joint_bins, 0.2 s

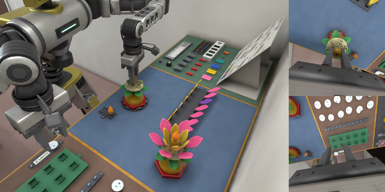R joints 111 84 -89 129 -75 105 59, 300 -330 237, 0 0 -100, -21 -98 0, 38. L joints 89 35 -90 128 -91 90 -87, 309 88 135, 0 0 -100, -1 -100 0, 24. Torso joints 395. Base. Camera 607 -522 633, -28 69 -66, 92 39 1

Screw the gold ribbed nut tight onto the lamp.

128 128 128 128 128 128 128 89 129 128 127 128 128 127 43 37 128 128 128 128
